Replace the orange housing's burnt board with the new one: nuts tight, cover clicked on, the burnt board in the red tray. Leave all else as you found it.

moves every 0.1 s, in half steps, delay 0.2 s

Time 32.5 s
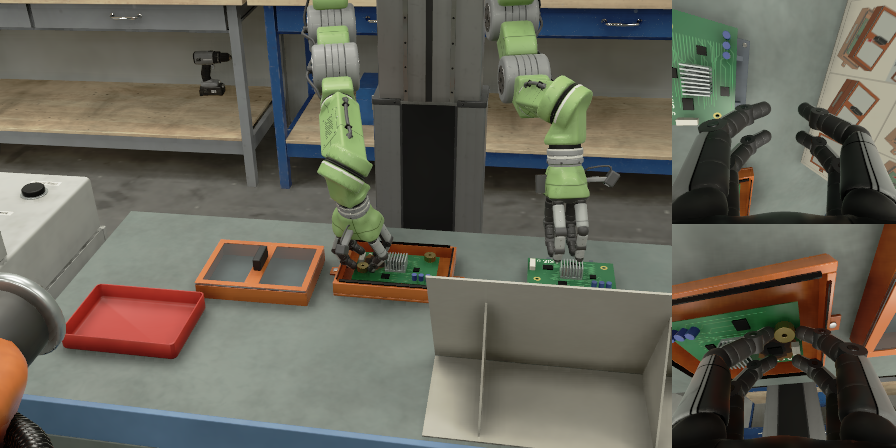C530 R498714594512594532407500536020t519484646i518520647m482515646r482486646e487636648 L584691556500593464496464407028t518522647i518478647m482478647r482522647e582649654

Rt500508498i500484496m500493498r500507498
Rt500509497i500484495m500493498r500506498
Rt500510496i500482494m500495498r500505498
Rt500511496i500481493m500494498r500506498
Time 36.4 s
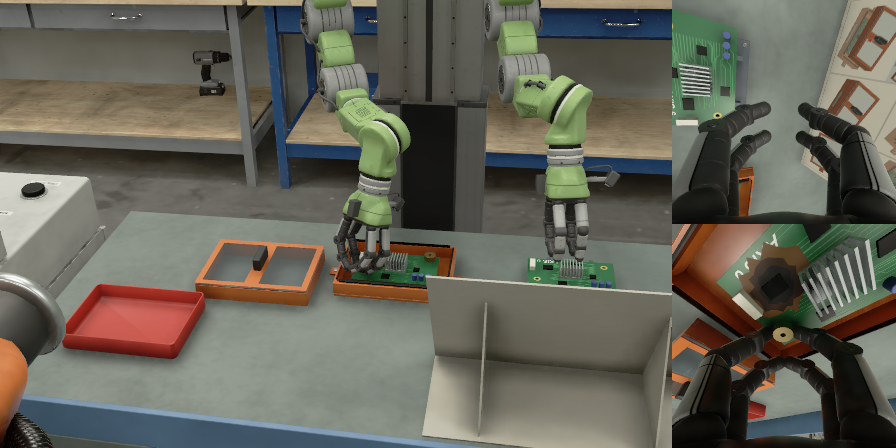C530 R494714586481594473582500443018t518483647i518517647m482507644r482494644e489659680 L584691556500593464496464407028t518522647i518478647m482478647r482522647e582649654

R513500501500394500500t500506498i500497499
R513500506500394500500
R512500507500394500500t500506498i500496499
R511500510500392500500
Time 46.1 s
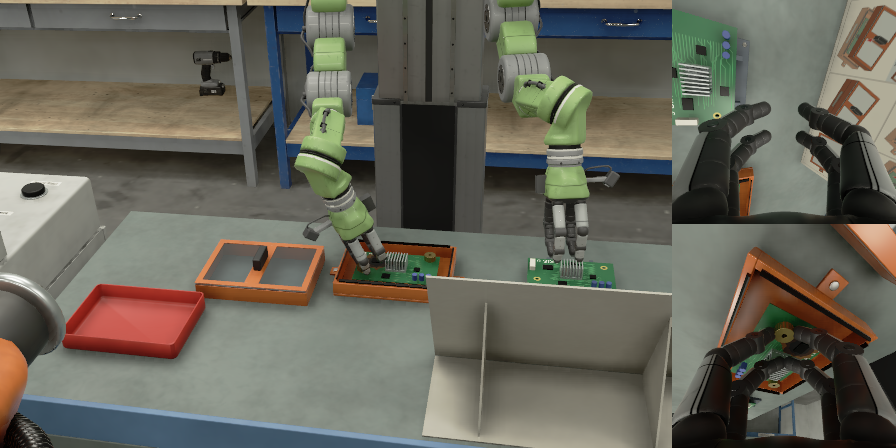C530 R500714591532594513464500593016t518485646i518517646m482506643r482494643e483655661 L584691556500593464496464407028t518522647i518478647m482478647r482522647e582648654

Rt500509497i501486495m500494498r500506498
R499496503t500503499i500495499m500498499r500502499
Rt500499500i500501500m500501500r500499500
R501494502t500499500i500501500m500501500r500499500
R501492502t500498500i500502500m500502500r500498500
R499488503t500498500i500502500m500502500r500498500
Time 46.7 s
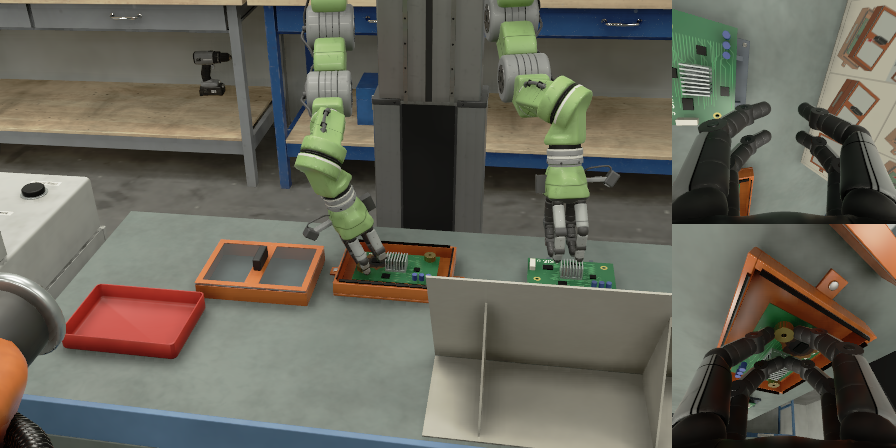C530 R500713591532594513464500593019t518483647i518518647m482507643r482493643e483655661 L584691556500593464496464407028t518522647i518478647m482478647r482522647e582648654

R499484503t500495500i500505500m500508501r500492501
R499480503503508501500t500496500m500511502r500489502
R499478503507520503500i500502500m500511503r500489503
R498482504514538507500m500508502r500492502
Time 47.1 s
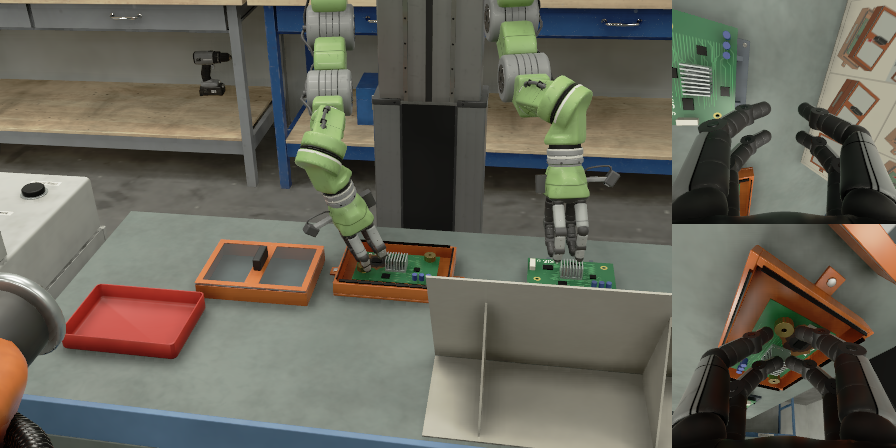C530 R500711591532594512465500594026t518480647i518522647m482511644r482488644e483654661 L584691556500593464496464407028t518522647i518478647m482478647r482522647e582648654

R499486503524556511500m500505501
R499490503530578514500r500497501
R499492503532594517500
R498496504535600521500
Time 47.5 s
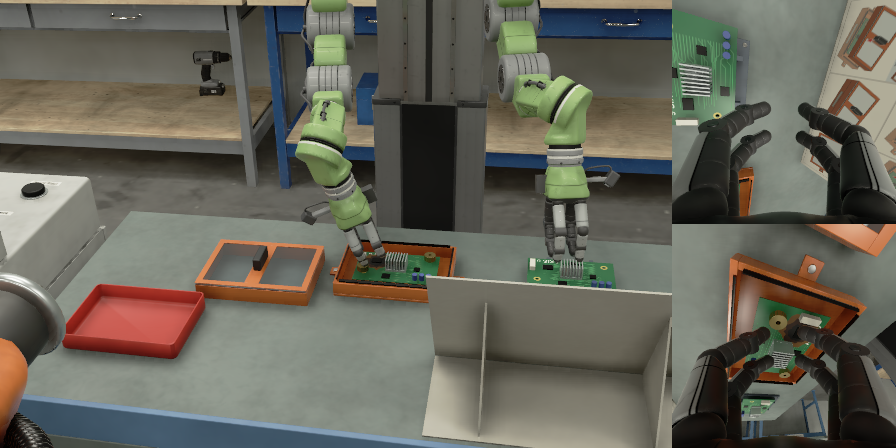C530 R500707591531594514506483598029t518478647i518523647m482521646r482479646e484650660 L584691556500593464496464407028t518522647i518478647m482478647r482522647e582648654

R498498504535600521500
R499500503535600521500
R499500503535602521500
R499498503534602523500
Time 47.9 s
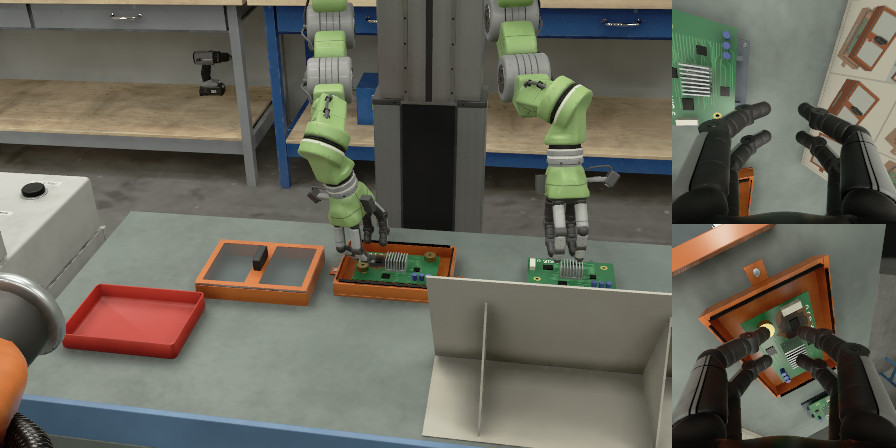C530 R500707592528595517572468562029t518478647i518523647m482522646r482478647e484645659 L584691556500593464496464407028t518522647i518478647m482478647r482522647e582648654

R498498504532602524500
R498498504531602525500
R498498504531602525500
R499498503529602527500
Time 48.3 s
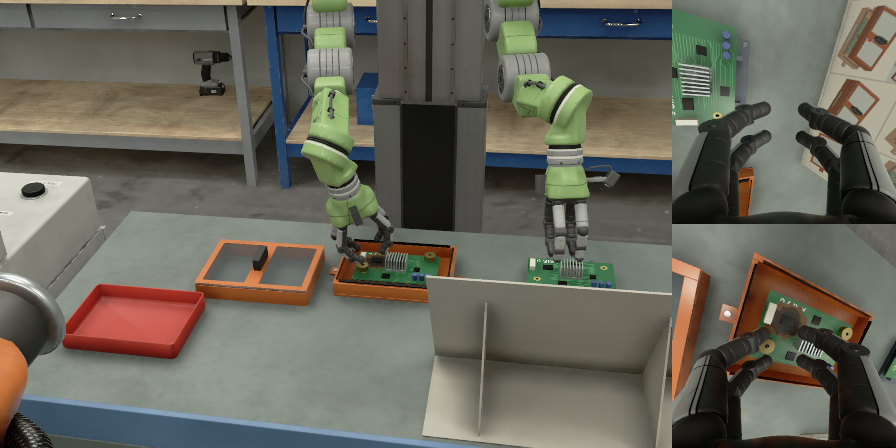C530 R499707592525595520597477488029t518478647i518523647m482522646r482478647e485639657 L584691556500593464496464407028t518522647i518478647m482478647r482522647e582648654

R499498503529602527500e502480489
R498498504527602528500e501492490
R498498504527602528500e502500492
R498498504526602529500
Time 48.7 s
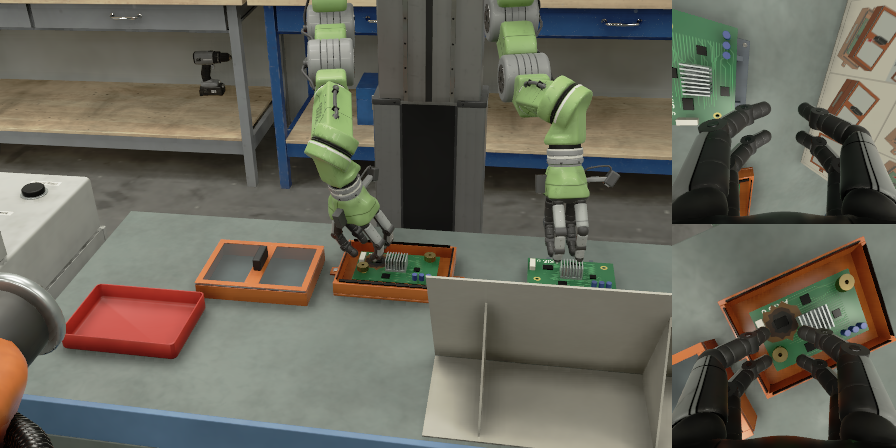C530 R499707592522595522570500429029t518478647i518523647m482522646r482478647e485635655 L584691556500593464496464407028t518522647i518478647m482478647r482522647e582648654

R499498503526602529500e502498489 Le501498497
R499498503525602532500e503502491
R498500504525602532500e503502491
R498498504523602533500e503498491
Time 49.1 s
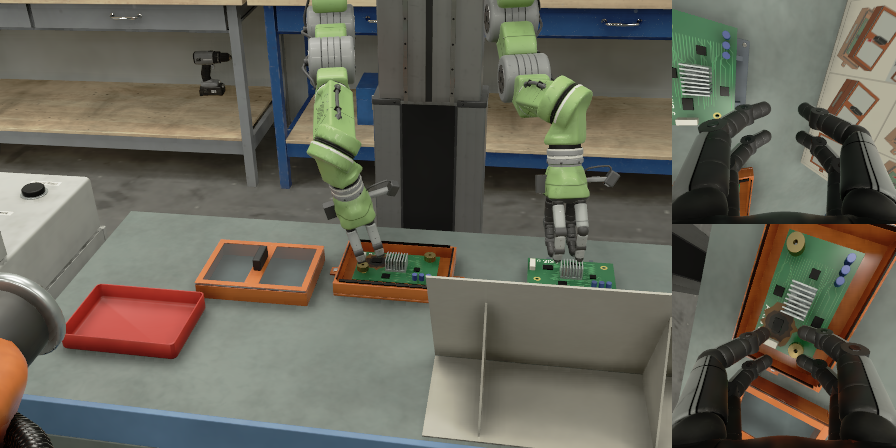C530 R499707593520595525501526403029t518478647i518523647m482522646r482478647e486635653 L584691556500593464496464407028t518522647i518478647m482478647r482522647e582648654

R498500504522602534500e502502492 Le501498497
R498500504522602534500e503504491 Le501496497
R498498504520602535500e503498491
R499498503520600535500e503498491 Le499496498
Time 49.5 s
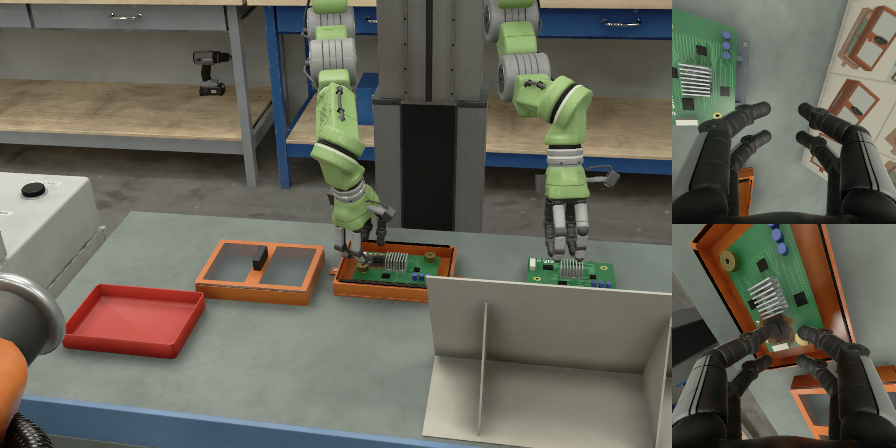C530 R498707593516595528430531436029t518478647i518523647m482522646r482478647e486635652 L584691556500593464496464407028t518522647i518478647m482478647r482522647e582648654

R499502503518598536500e502498489
R499508503516588532500e503502491 Le500506493
R499510503512572526500e501498490
R499514503509548518500e502498492
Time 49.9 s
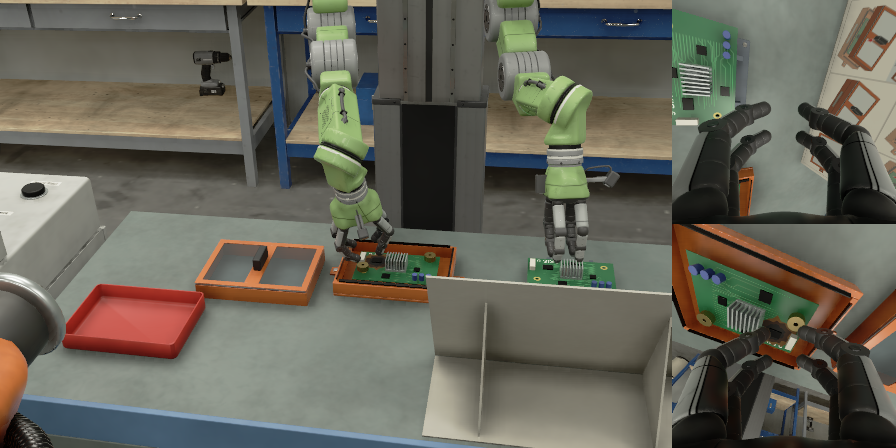C530 R498708593513594531401510511029t518478647i518523647m482522646r482478647e487635650 L584691556500593464496464407028t518522647i518478647m482478647r482522647e582647655

R498518504505528511500
R499520503502514506500
R499516503t500503500i500496500m500498501r500503500
R499512503t500505500i500494500m500496501r500506500
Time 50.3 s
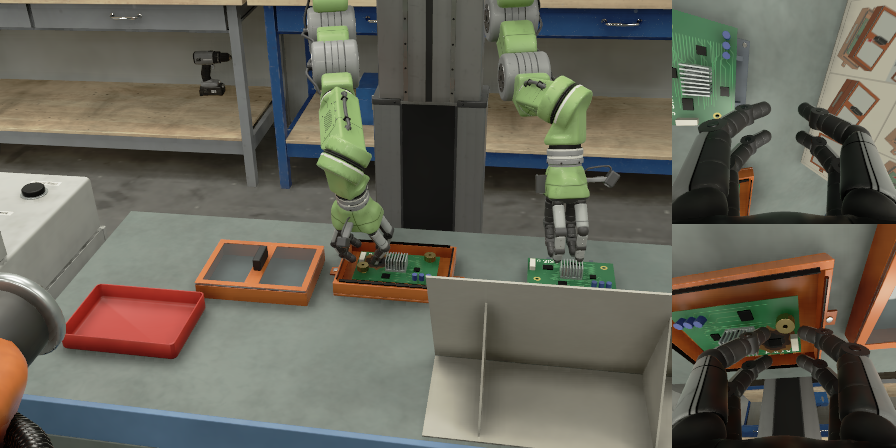C530 R498711593512594532406500535029t518478647i518523647m482522646r482478647e487635649 L584691556500593464496464407028t518522647i518478647m482478647r482522647e582648655

R499508503t500505500m500496500
Rt500505500i500494500m500494500r500506500
R499500503499498498500t500506498i500490497m500491497r500509497
R498500504499488498500t500517492i500473487m500475488r500524488
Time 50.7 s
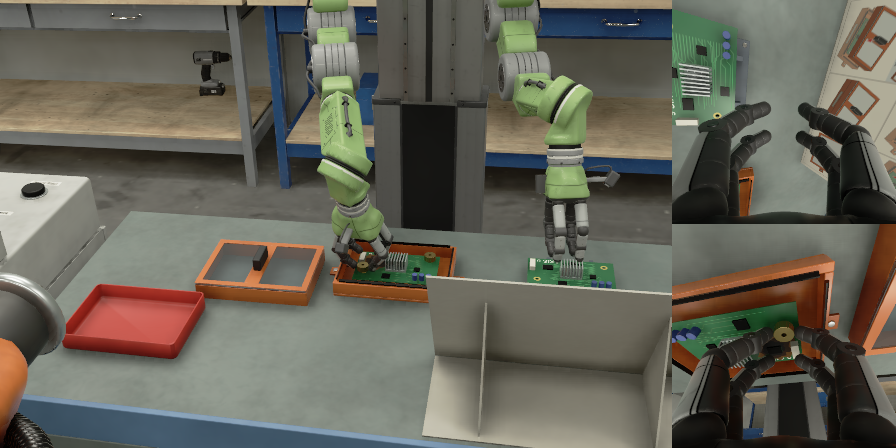C530 R498714593512594532407500536020t518482647i518519647m482519647r482483647e487636648 L584691556500593464496464407028t518522647i518478647m482478647r482522647e582648655

R498500504500476500500t500526486i500461476m500465478r500535478
R497498502500456500500t500522489i500466481m500476486r500524486
R494498502500438500500i500468483m500481490r500519490
R491498501500418500500t500521491i500469484m500482491r500518491
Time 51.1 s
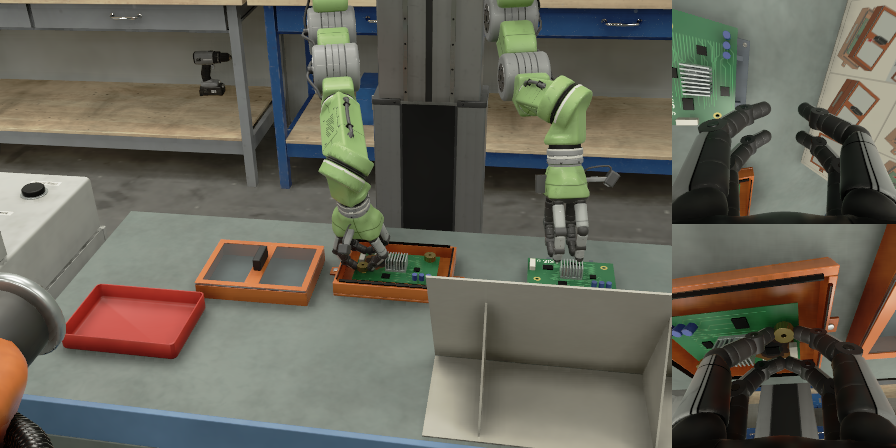C530 R498714594508594533403500524015t518485646i518516646m482505641r482495641e488637648 L584691556500593464496464407028t518522647i518478647m482478647r482522647e582648655

R490498499498402501500t500520491
R490498499498394501500i500470485m500483491r500517491
R491498497500394500500t500518492i500472487m500485492r500515492
R492498495500394500500t500517493i500474489m500487494r500513494
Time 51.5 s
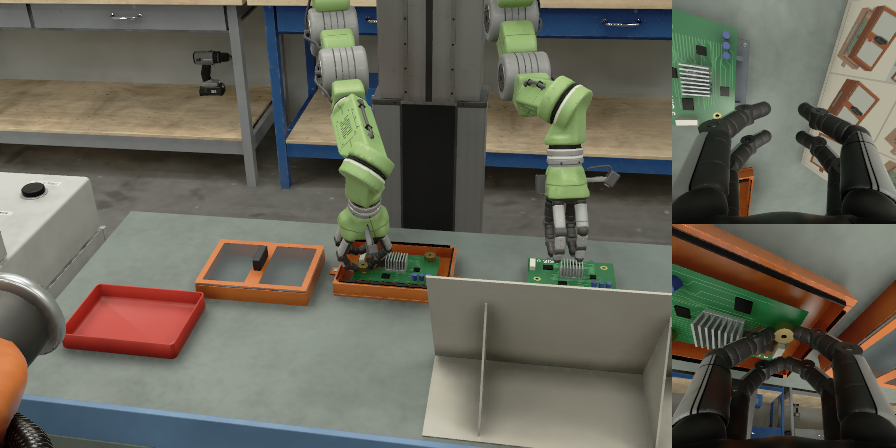C530 R495714593487594532407500462015t518485646i518516646m482506642r482495642e493640650 L584691556500593464496464407028t518522647i518478647m482478647r482522647e582648655

R494498494500394500500t500516493i500476489m500488494r500511494
R496498493500394500500t500515494i500478490m500489495r500510495
R497498492500394500500t500514494i500480491m500491496r500508496
R499498491500394500500t500513495i500481492m500493497r500507497
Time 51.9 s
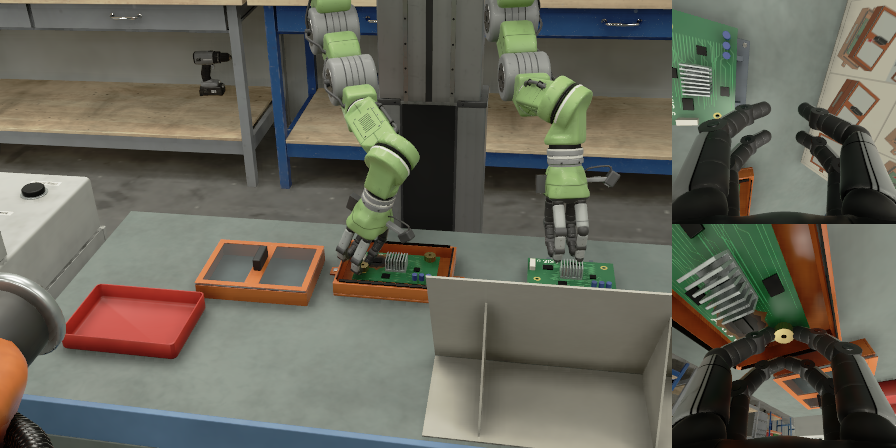C530 R493714591468594511470500405016t518484646i518516647m482506642r482495643e495649659 L584691556500593464496464407028t518522647i518478647m482478647r482522647e582648655

R501498490500394500500t500512495i500482492r500506497
R502498492500394500500t500511496i500483494m500494498r500505498
R505498492497394499500i500485494m500495498
R506500494497392499500t500511496r500504498
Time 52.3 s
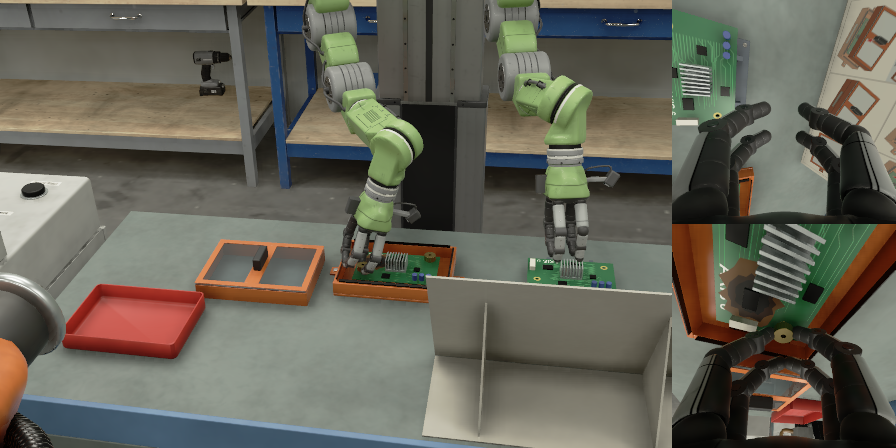C530 R493714588468594488536500407016t518484647i518516647m482506643r482495643e492656672 L584691556500593464496464407028t518522647i518478647m482478647r482522647e582648654

R508500495500392500500t500511496i500486494m500496498
R509498496500394500500t500510496i500487495m500497499r500503499
R509500499498394501500i500488495m500498499r500502499
R510500501498394501500t500509496
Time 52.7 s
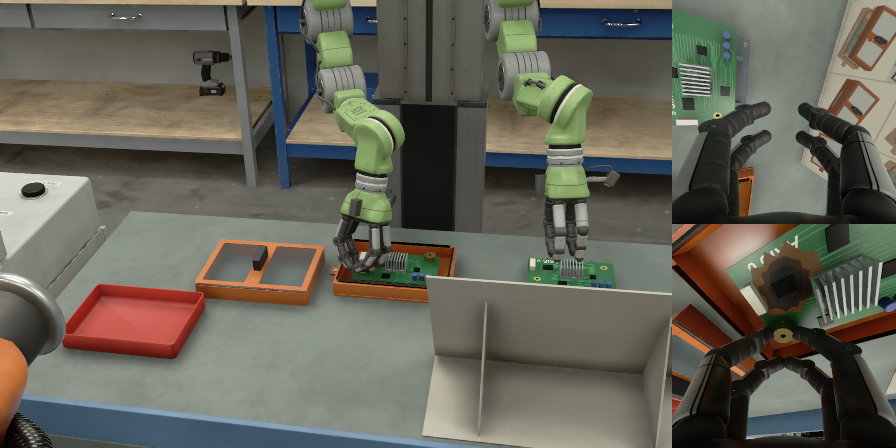C530 R495714586487594469591500459016t519483647i518516647m482507643r482494643e488661682 L584691556500593464496464407028t518522647i518478647m482478647r482522647e582648654

R511498502500394500500t500509497
R510498505500394500500t500510497i500487495m500497499r500503499
R509500506500392500500t499513495i500484493m500494497r500506497
R508498509500392500500m500493497r500507497
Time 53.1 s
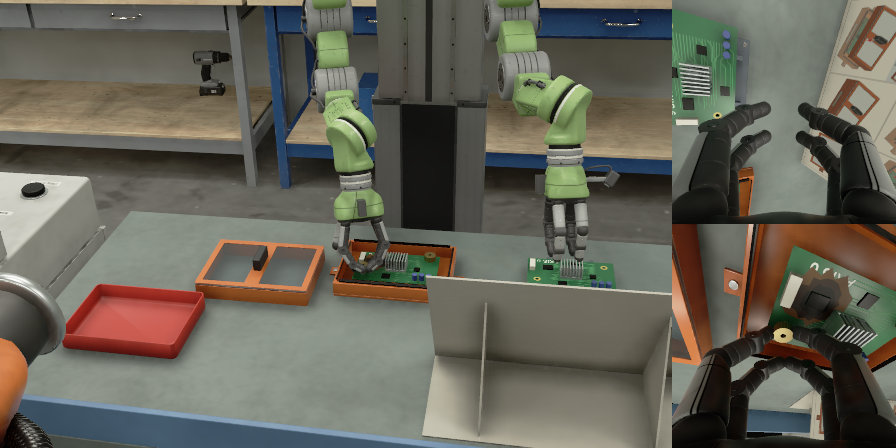C530 R498714586512594468594499534017t519483647i518516647m482507643r482494643e486661682 L584691556500593464496464407028t518522647i518478647m482478647r482522647e582648654

R508498509500392500500t499511496i501485494m500495498r500505498
R506498510500394500500i501486495m500496499
R505498511500396500500t500510496i501486495m500497499r500503499
R502498511500404500500i501487495
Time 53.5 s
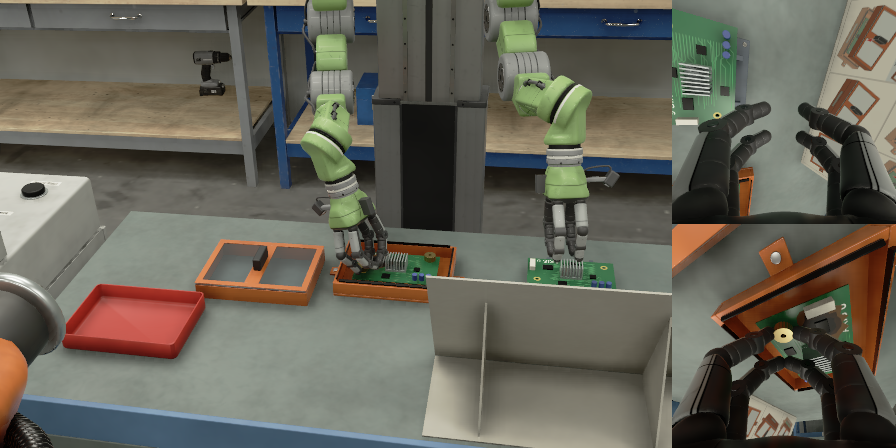C530 R500714589532594489533500594016t518484647i518516647m482507643r482494643e484659673 L584691556500593464496464407028t518522647i518478647m482478647r482522647e582648654

R499498510500416500500t500509497i501488496m500498499r500502499
R501498509500436500500t500508497i501488496m500499499r500501499
R500498507500456500500
R500498504500478500500i501489496m500499500r500501500
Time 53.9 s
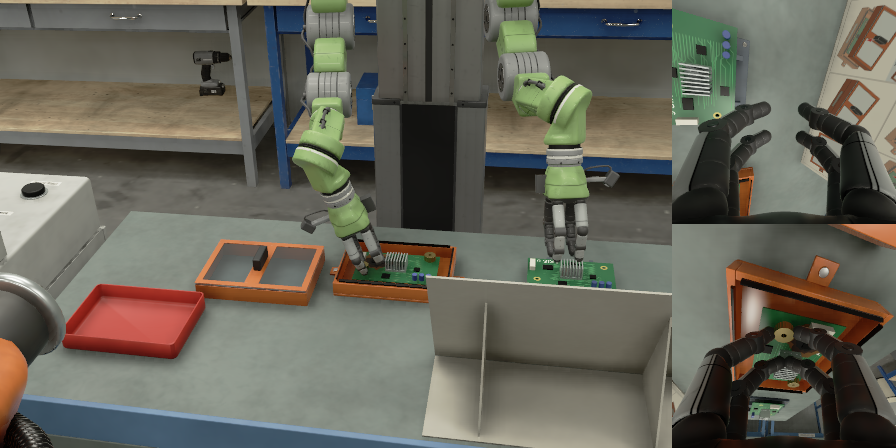C530 R500714591533594509474500596016t518484646i518517647m482507643r482494643e483656662 L584691556500593464496464407028t518522647i518478647m482478647r482522647e582648655

Ri501488496
Ri501487495m500498499r500503499e500518500
hold
Ri501488495r500501499
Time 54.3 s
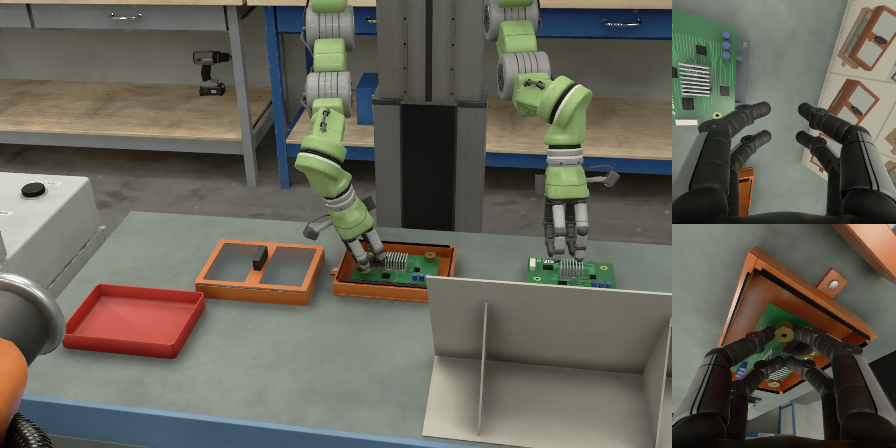C530 R500713591533594512464500593017t519484646i518517647m482507644r482493644e483656661 L584691556500593464496464407028t518522647i518478647m482478647r482522647e582648655

Rt500507498i501488496m500499500
Rt500505498i501491497
Rt500502499i500497499m500499500r500501500
R499496503500498500500t500499500i500501500m500501500r500500501
R499494503t500499500i500501500r500499500
R499492503t500498500i500502500m500502500r500498500
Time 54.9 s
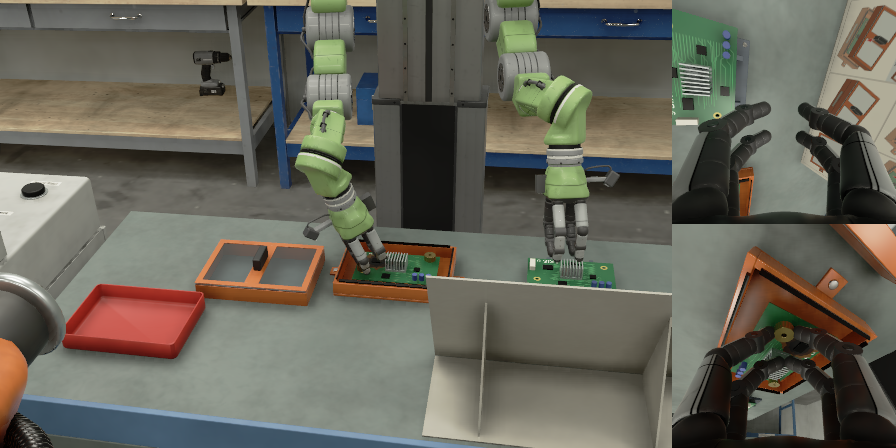C530 R500713591532594512464500593018t519484647i518517647m482507644r482493644e483656661 L584691556500593464496464407028t518522647i518478647m482478647r482522647e582648655

R499488503t500498500i500502500m500503500r500497500
R499484503500502500500t500495500i500505500m500508501r500491501
R499480503503508501500i500504500m500510502r500489502e501502497 Le501498497
R499478503507518503500m500510502r500489502
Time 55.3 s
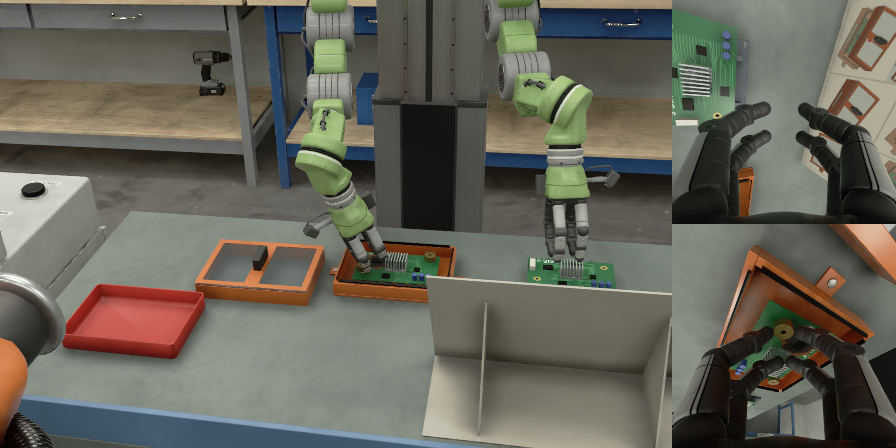C530 R500712591532594513464500593023t519481647i518520647m482510644r482491644e483656661 L584691556500593464496464407028t518522647i518478647m482478647r482522647e582648655

R498480501514538507500m500507502
R499484503522558512500i500500499r500496501
R499490503529578515500m500503501r500497501
R499494503534594516500
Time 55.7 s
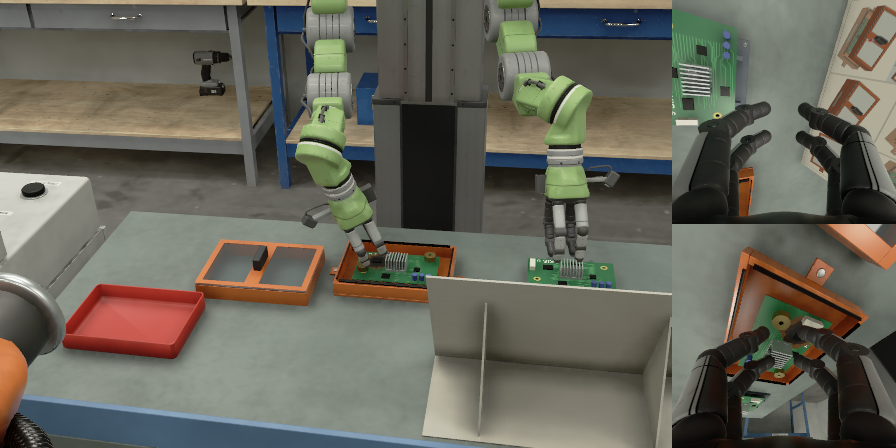C530 R500707591531594513490489599030t519477647i518523647m482521646r482479646e484654660 L584691556500593464496464407028t518522647i518478647m482478647r482522647e582647655

R499496503536600519500
R498498504535600521500
R498500504533602522500
R498500504533602522500
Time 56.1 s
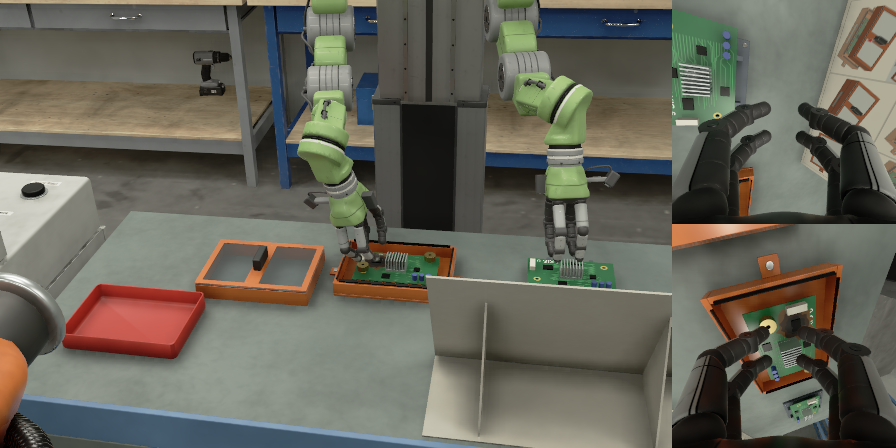C530 R500707592529595516550471582029t519477647i518523646m482522647r482478647e484649659 L584691556500593464496464407028t518522647i518478647m482478647r482522647e582647655

R499498503533602522500
R499498503532602524500e502478489
R498498504532602524500 Le500504496
R498498504531602525500
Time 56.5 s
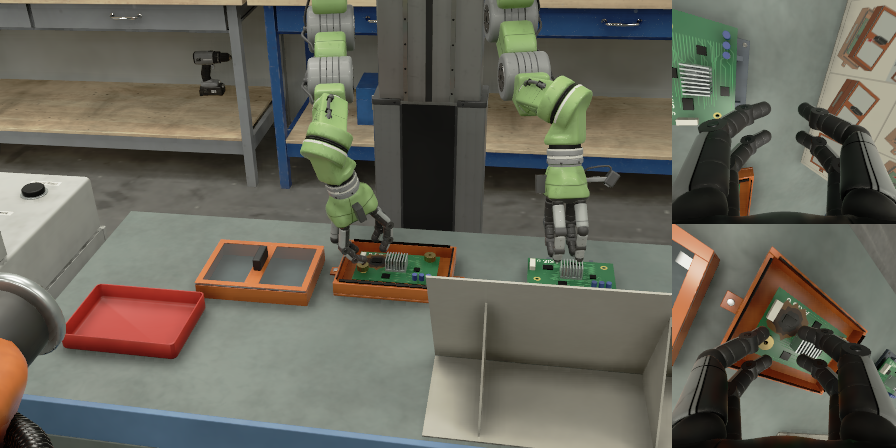C530 R499707592525595519596473507029t519477647i518523646m482522647r482478647e485645658 L584691556500593464496464407028t518522647i518478647m482478647r482522647e582647655

R499498503529602527500
R499498503529602527500
R498498504527602528500e502480489
R498498504526602529500
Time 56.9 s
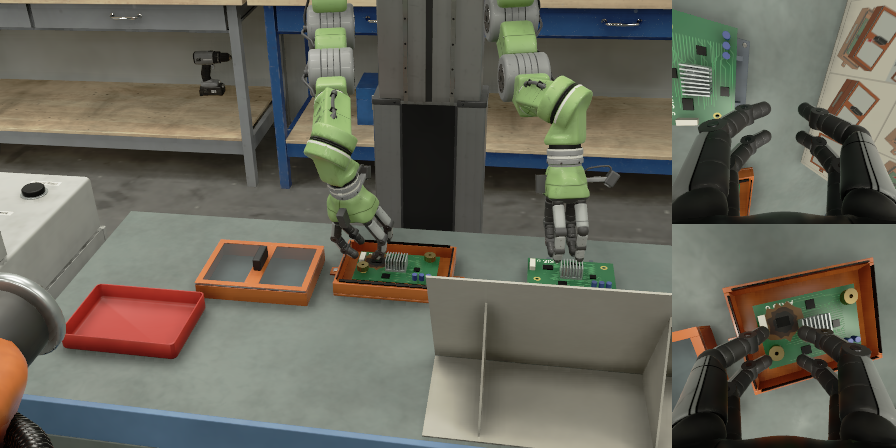C530 R499707592522595522576497436029t519477647i518523646m482522647r482478647e485639655 L584691556500593464496464407028t518522647i518478647m482478647r482522647e582648654

R499500503526602529500
R498500504526602529500e502484489
R498498504524602530500e502496492
R498498504525602532500e502500492
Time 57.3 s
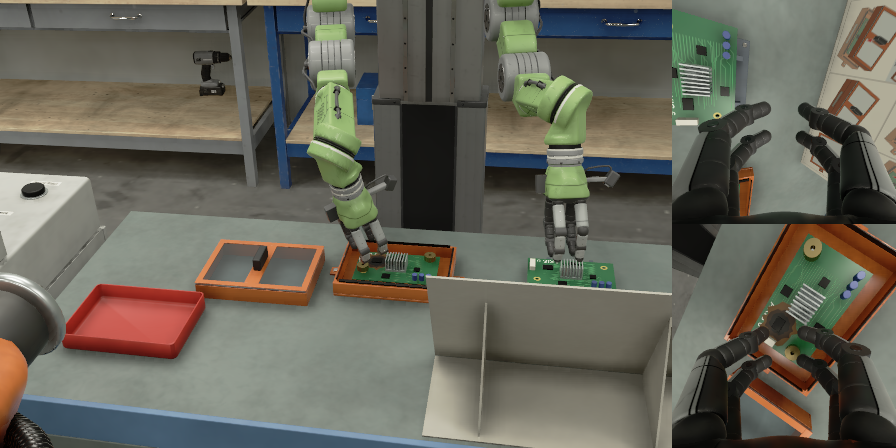C530 R499707592520595524520521404029t519477647i518523646m482522647r482478647e486635653 L584691556500593464496464407028t518522647i518478647m482478647r482522647e582648654

R499498503523602533500e503500491
R499498503522602534500e503502491 Le501500497
R498498504522602534500e502496492
R498500504520602535500e502494489
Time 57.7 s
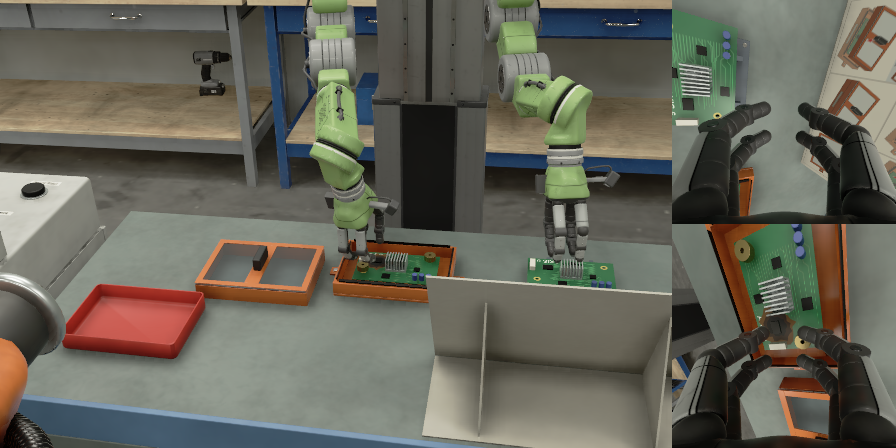C530 R499707593517595528437532429029t519477647i518523646m482522647r482478647e486635652 L584691556500593464496464407028t518522647i518478647m482478647r482522647e582648654

R498500504520602535500e501498490
R498502504518598536500e503506491 Le501500497
R498506504516586532500e503504491
R499510503512572526500
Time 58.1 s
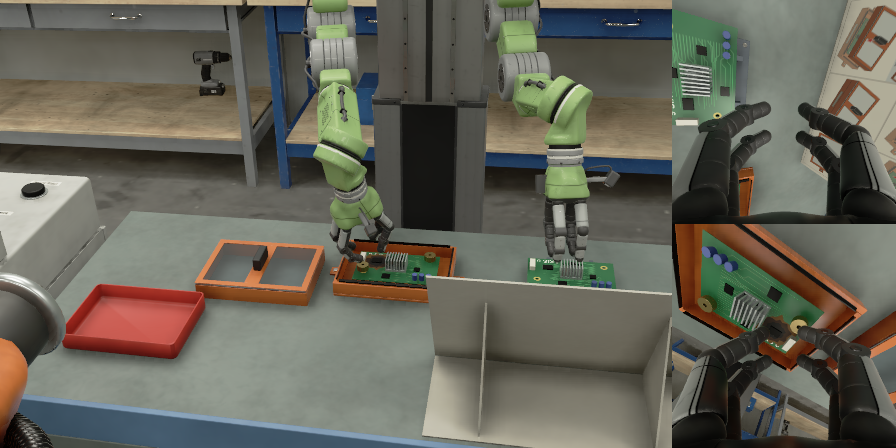C530 R498707593514594530401516495029t519477647i518523646m482522647r482478647e487635650 L584691556500593464496464407028t518522647i518478647m482478647r482522647e582648655

R499514503509550518500
R499518503505528511500
R499520503502512506500
R501516502t500503500i500498500m500497500r500503500
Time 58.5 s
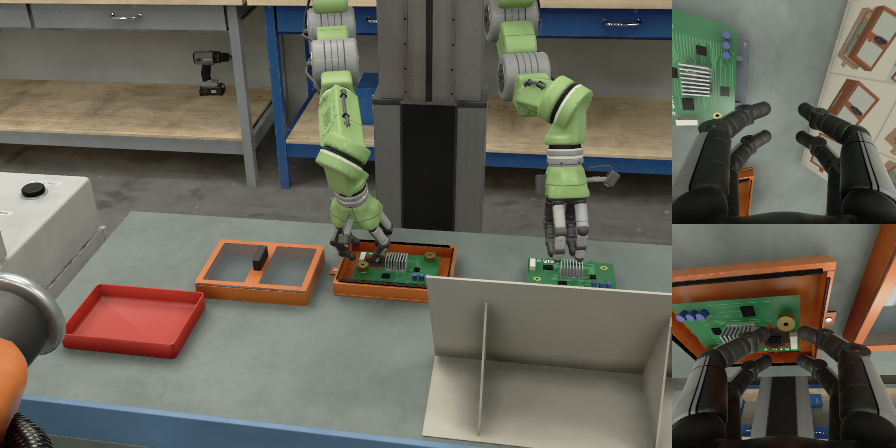C530 R498710593513594532405501533029t519477647i518523646m482522647r482478647e487634649 L584691556500593464496464407028t518522647i518478647m482478647r482522647e582648655

R499512503t500505500i500496500m500495500r500505500
R499508503t500505500i500496500m500495500r500505500
Rt500505500i500496500m500495500r500505500
R499500503499498498500t500504500i500496500m500496500r500504500
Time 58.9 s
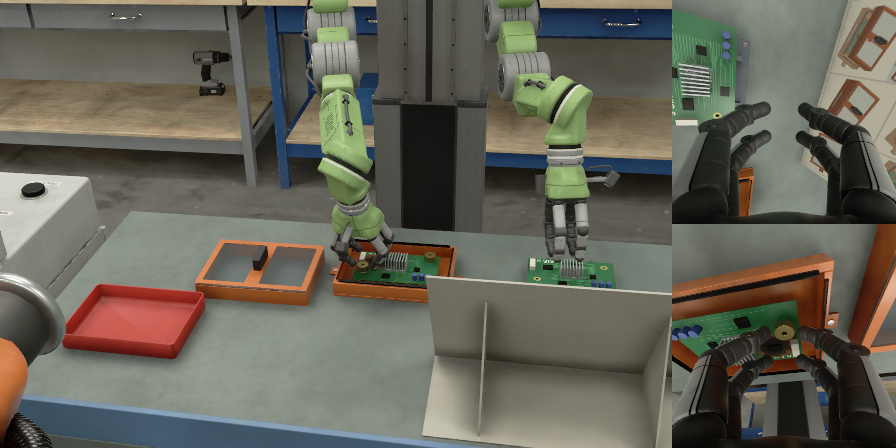C530 R498713593512594532406500535024t519481647i518521646m482519647r482480647e487635648 L584691556500593464496464407028t518522647i518478647m482478647r482522647e582648655

R499498503499490498500t500501500i500496500
R498498504500478500500t500507497i500491497m500492497r500509497
R495500503500456500500t500517492i500476489m500478489r500523489
R492500503500438500500t500523488i500468483m500470483r500530483
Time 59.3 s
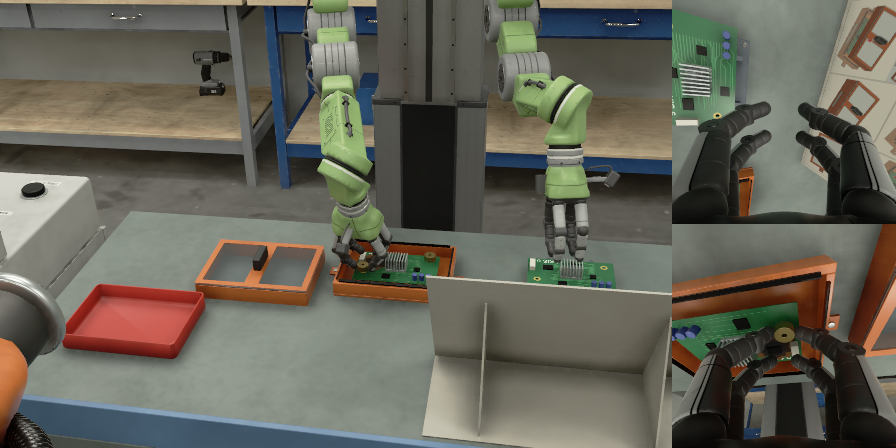C530 R498713594510594533404500528019t519484647i518518647m482514646r482486646e488636648 L584691556500593464496464407028t518522647i518478647m482478647r482522647e582648655

R491498501498418501500t500520491i500472486m500480489r500520489
R490496499498402501500t500519492i500474488m500484492r500516492
R489496498500394500500t500518493i500475489m500486493r500514493
R491498497500394500500t500517493i500477490m500487494r500513494
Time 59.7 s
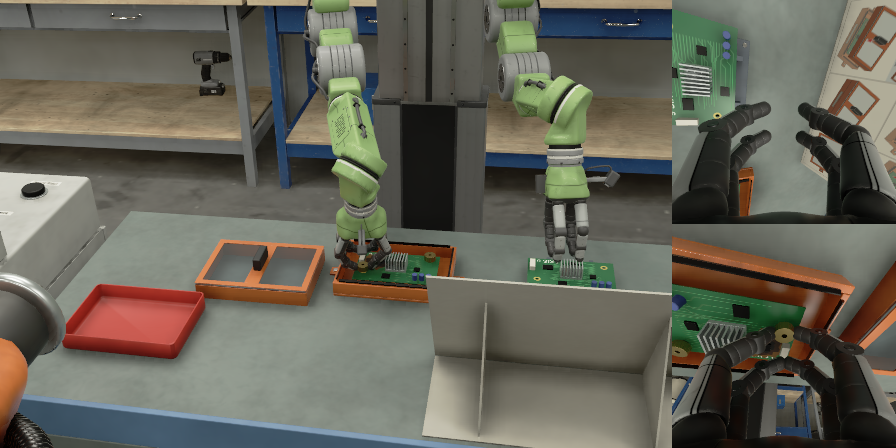C530 R496714594490594533404500471015t519485646i518516646m482505642r482495642e492638648 L584691556500593464496464407028t518522647i518478647m482478647r482522647e582648655

R491498494498394501500t499515494i500478491m500488495r500511495
R493498493498394501500t499513494i500482492m500491496r500509496
R496498491500394500500t500512495i500485494m500494497r500506497
R497498492500394500500t500510497i500488496m500497499r500503499
